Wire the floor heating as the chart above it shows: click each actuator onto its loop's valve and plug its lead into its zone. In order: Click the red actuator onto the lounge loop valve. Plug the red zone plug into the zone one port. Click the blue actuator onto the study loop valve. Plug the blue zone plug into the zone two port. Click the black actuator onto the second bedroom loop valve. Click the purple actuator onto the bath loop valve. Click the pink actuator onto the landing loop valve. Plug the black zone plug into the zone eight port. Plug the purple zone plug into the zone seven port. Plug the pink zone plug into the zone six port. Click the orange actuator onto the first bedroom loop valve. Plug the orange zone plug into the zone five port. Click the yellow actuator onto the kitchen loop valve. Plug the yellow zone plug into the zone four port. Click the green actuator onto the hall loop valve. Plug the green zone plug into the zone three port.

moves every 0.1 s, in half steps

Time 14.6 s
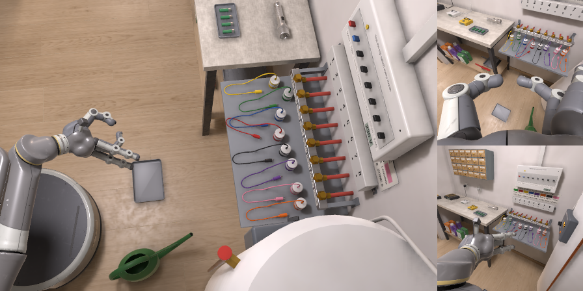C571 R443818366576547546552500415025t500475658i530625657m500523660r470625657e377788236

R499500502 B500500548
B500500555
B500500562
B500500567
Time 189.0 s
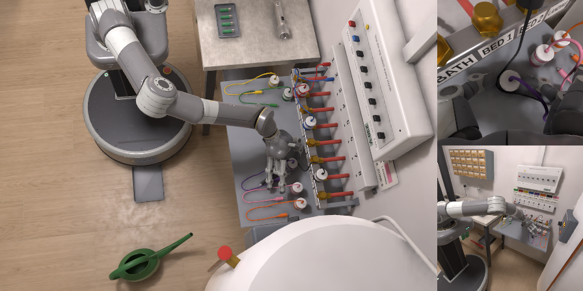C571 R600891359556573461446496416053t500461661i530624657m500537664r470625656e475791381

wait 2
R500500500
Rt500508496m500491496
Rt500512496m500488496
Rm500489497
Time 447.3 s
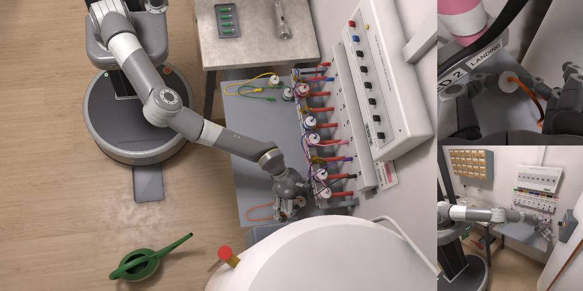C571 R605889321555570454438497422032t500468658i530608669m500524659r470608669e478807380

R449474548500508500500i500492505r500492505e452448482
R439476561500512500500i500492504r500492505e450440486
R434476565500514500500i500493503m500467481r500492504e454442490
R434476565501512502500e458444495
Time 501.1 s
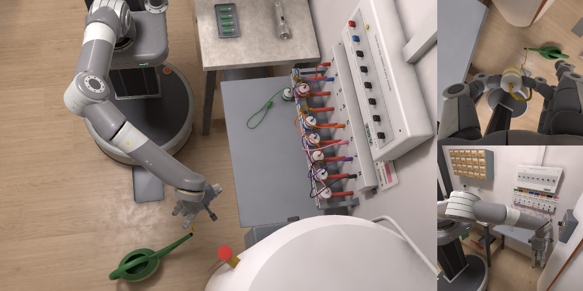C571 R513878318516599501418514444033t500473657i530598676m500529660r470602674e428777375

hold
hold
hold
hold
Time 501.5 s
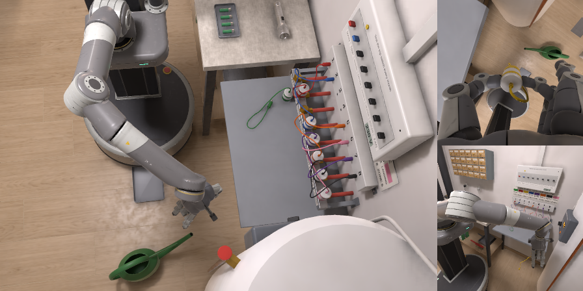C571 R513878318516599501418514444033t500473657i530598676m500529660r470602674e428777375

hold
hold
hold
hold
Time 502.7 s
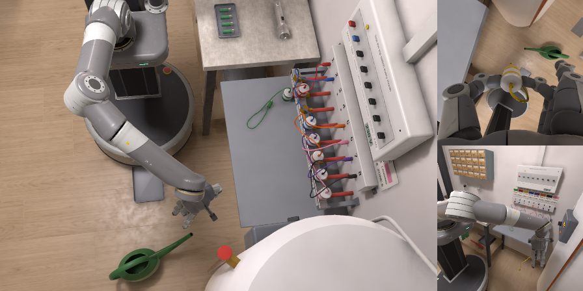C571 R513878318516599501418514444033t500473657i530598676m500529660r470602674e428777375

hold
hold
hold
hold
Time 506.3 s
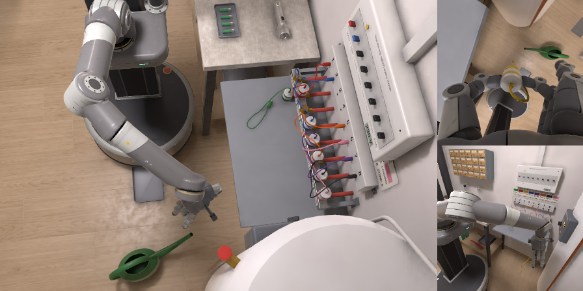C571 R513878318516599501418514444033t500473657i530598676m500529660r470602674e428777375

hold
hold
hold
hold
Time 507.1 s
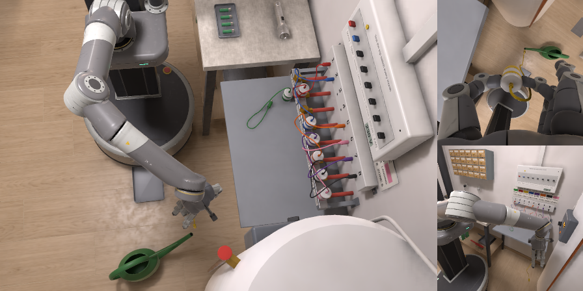C571 R513878318516599501418514444033t500473657i530598676m500529660r470602674e428777375

hold
hold
hold
hold
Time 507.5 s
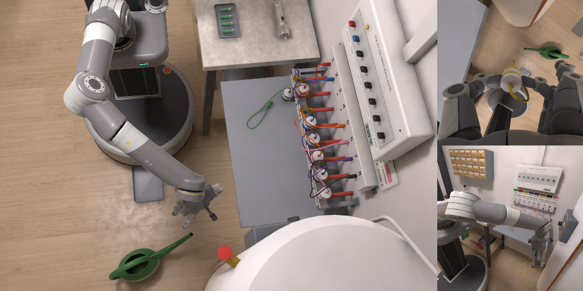C571 R513878318516599501418514444033t500473657i530598676m500529660r470602674e428777375

hold
hold
hold
hold
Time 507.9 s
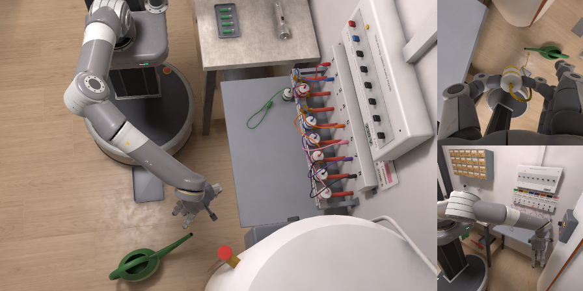C571 R513878318516599501418514444033t500473657i530598676m500529660r470602674e428777375

hold
hold
hold
hold
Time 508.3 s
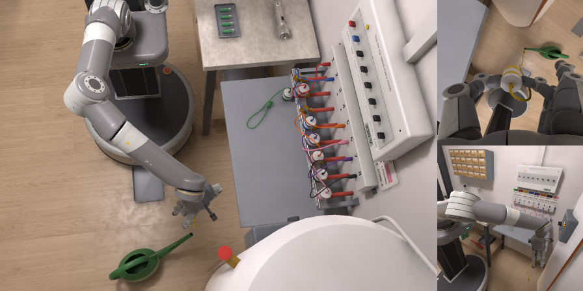C571 R513878318516599501418514444033t500473657i530598676m500529660r470602674e428777375

hold
hold
hold
hold
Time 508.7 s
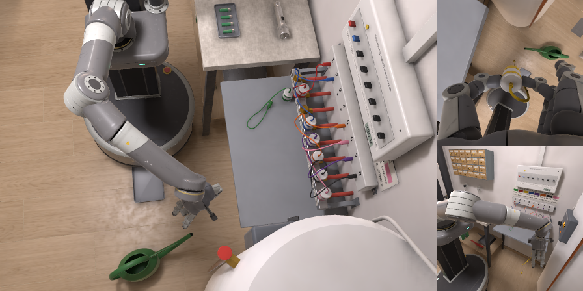C571 R513878318516599501418514444033t500473657i530598676m500529660r470602674e428777375

R502478503e493500501
R505454506e487496503
R506428511e490478510
R511408514e490476510
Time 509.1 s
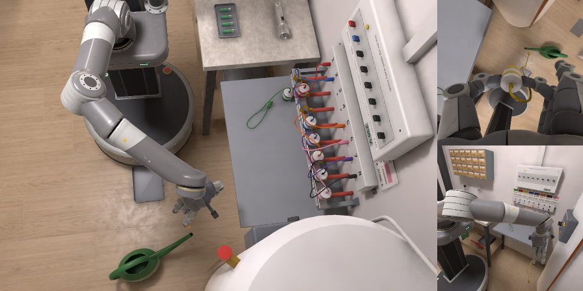C571 R514869319517599500418514444033t500473657i530598676m500529660r470602674e426775376

R512400516e494474512
R512398516e497480510
R515398516e503480510
R518398516e509482508
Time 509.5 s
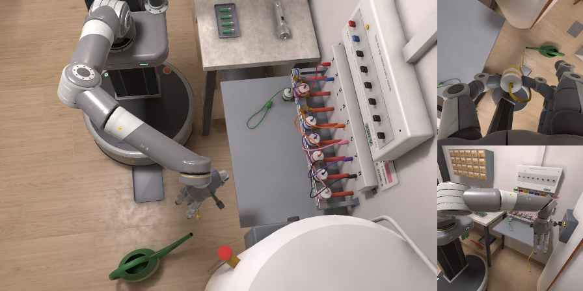C571 R517846323516599500418514444033t500473657i530598676m500529660r470602674e425769379

R521398517e512490503
R521402517e519488505
R525406519e528488506
R529406521e534492504
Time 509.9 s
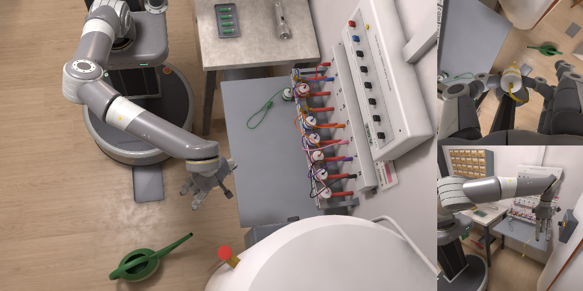C571 R522824327517599500418514444033t500473657i530598676m500529660r470602674e428766380

R533408520e542494502
R539412520e552496505
R547420524e563498506
R557430527e573502509
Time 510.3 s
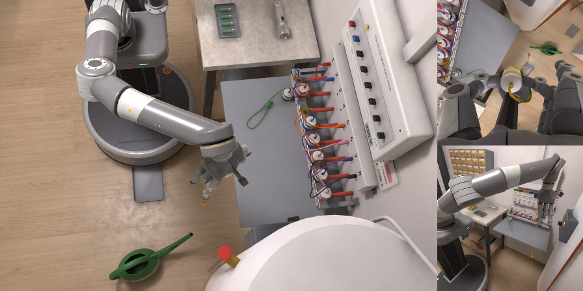C571 R530804331517599500418514444033t500473657i530598676m500529660r470602674e439765381

R568450528e582500514
R579470529e588506515
R584488528e588516515
R579502526e582516520
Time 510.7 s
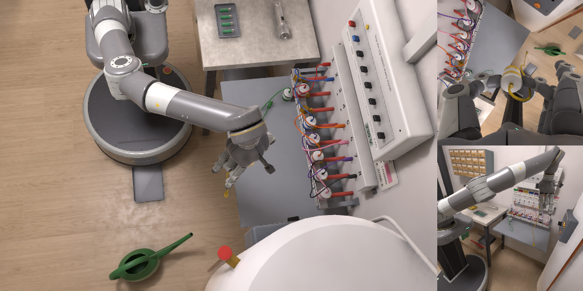C571 R547796338516599501418514444033t500473657i530598676m500529660r470602674e459767384

R573510521
R568512518e571520523
R561518516e566526519
R556524512
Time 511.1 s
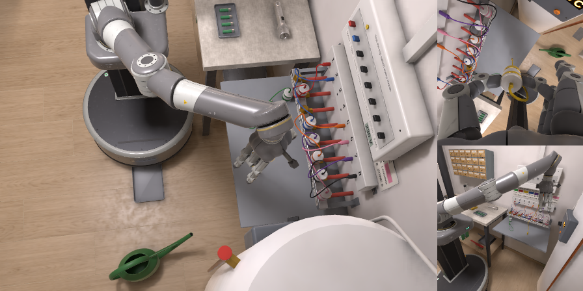C571 R563800342516599501418514444033t500473657i530598676m500529660r470602674e476772390

R547526508
R540528509
R536534510
R530538512
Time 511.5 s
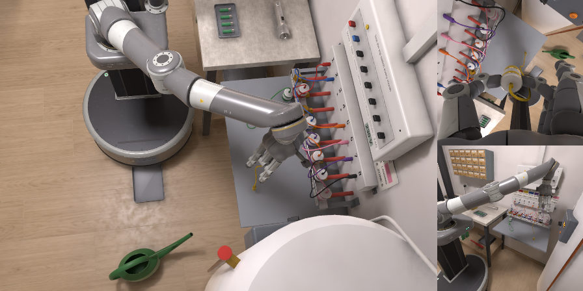C571 R572807344516599501418514444033t500473657i530598676m500529660r470602674e485776394

R522538518
R514542524
R505544529
R499544534
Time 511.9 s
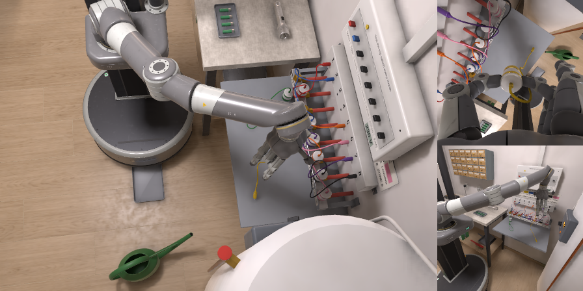C571 R576816349516599500418513444033t500473657i530598676m500529660r470602674e480779389

R493544539
R489544541e457518468
R484544541
R482544542
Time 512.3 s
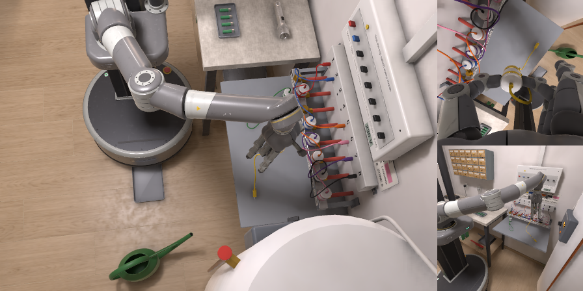C571 R574827358516599500418513444033t500473657i530598676m500529660r470602674e469782382

R480544546
R480544549
R480542552
R479542555e470516485
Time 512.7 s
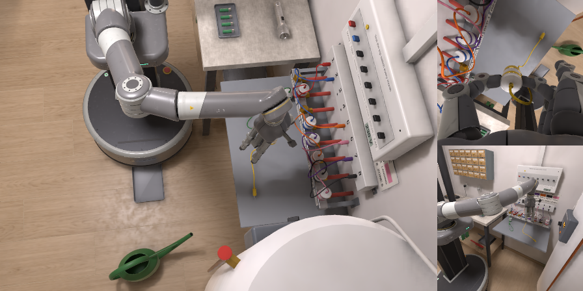C571 R570837369517599500418514444033t500473657i530598676m500529660r470602674e461783378

R482542558
R483542559
R482540565
R483538569
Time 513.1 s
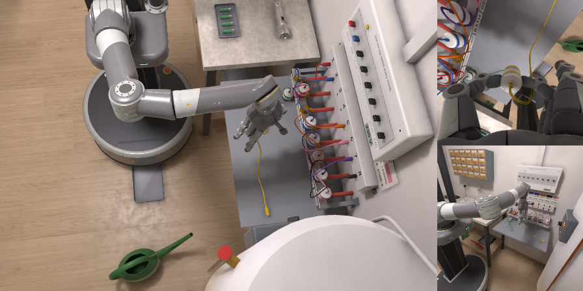C571 R566846382517599500418514444033t500473657i530598676m500529660r470602674e456785375

R486538572
R488536576
R491534576
R498532575
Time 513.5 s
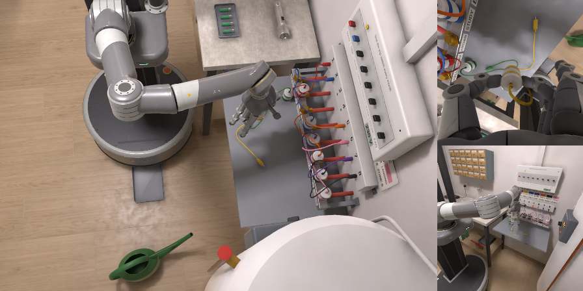C571 R563855399516599500418514444033t500473657i530598676m500529660r470602674e456784376

R515530570e535506508
R530524560e547512511
R547512534e554510516
R559500510e553510519
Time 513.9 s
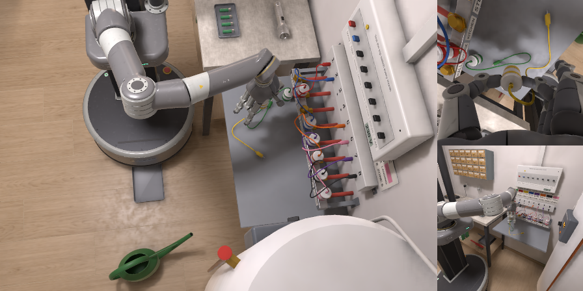C571 R570860411516599500418514444033t500473657i530598676m500529660r470602674e466786379

R555494492e545508518
R543492487e533510512
R524492491e518506506
hold
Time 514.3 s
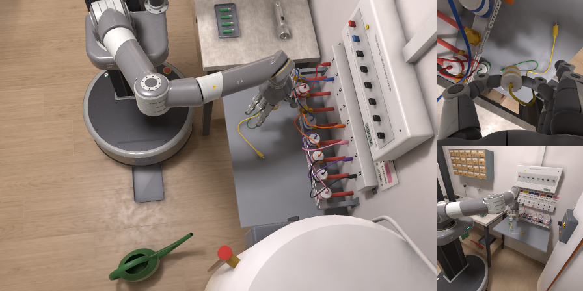C571 R579859410516599501418513444033t500473657i530598676m500529660r470602674e473787382

hold
hold
R518500496500498503500
R536500494498496507500
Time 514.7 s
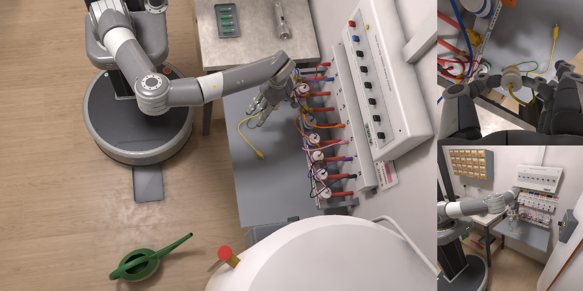C571 R581859409515599501419513444033t500473657i530598676m500529660r470602674e475788382

R548502496498496507500
R551502493495496507500
R548502493497496505500
R546502497498496504500e550520532
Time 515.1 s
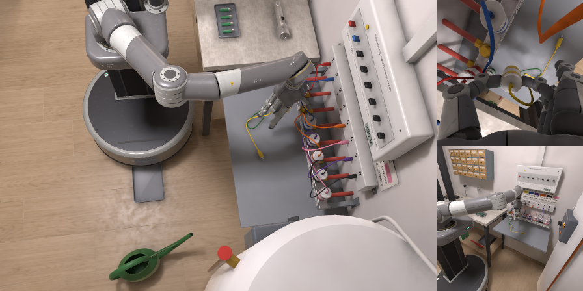C571 R592859408510600499420507441033t500473657i530598676m500529660r470602674e488789390

R542502498498498504500
R538500500
R537498504
R534498504499500498500
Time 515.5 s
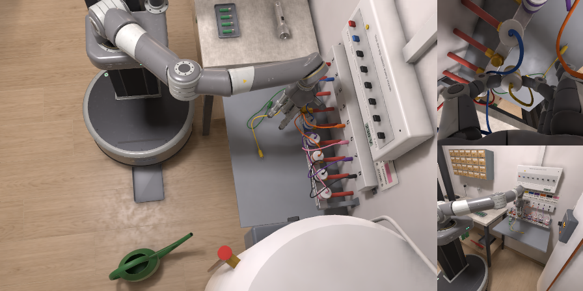C571 R600860408507600499420505440033t500473657i530598676m500529660r470602674e497792397

R534500504
R534500504
R532500505
R528498503
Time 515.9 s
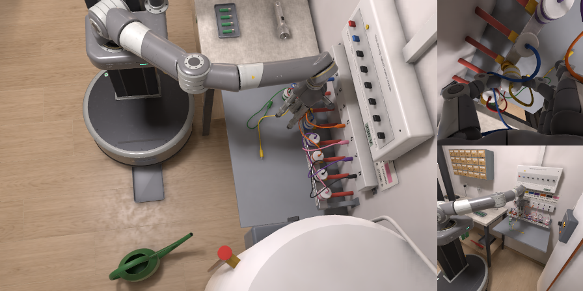C571 R608860409507600498420505440033t500473657i530598676m500529660r470602674e504794404

R517498502
hold
hold
hold
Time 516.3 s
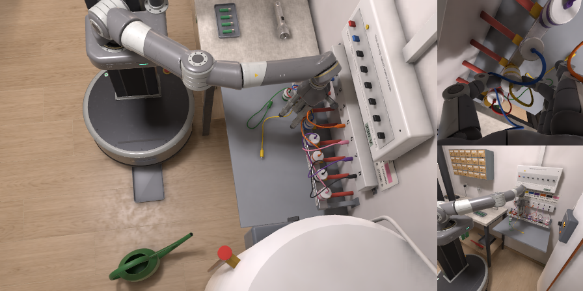C571 R610860409508600498420505440033t500473657i530598676m500529660r470602674e506795406

hold
R501508502
R503514500
R502518499
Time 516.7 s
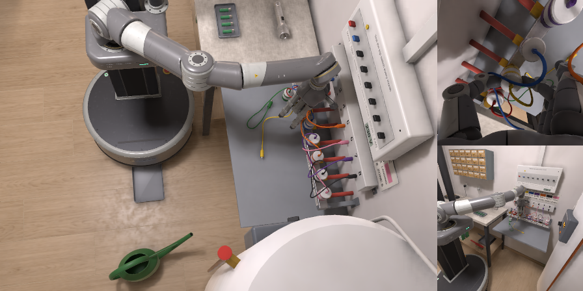C571 R611861409508600498420505440033t500473657i530598676m500529660r470602674e506796406

R500518500
R498520501
R500522500
R499522498
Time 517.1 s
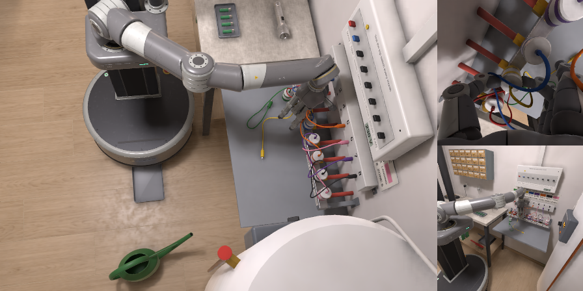C571 R611865409508600498420505440033t500474656i530598676m500529660r470602674e506797406

R500530497
R500530497
hold
hold
R500518497
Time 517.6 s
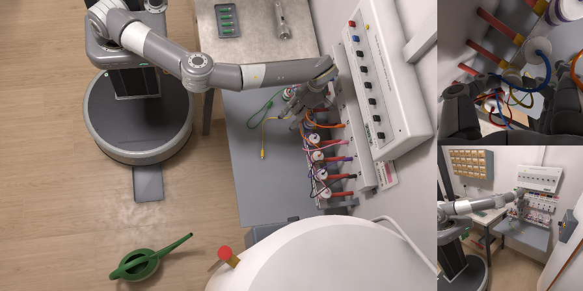C571 R611865409509600498420506440033t500474656i530598676m500530659r470602674e506798406

R500510497
R500500497
R500494497e500504500
R500492497
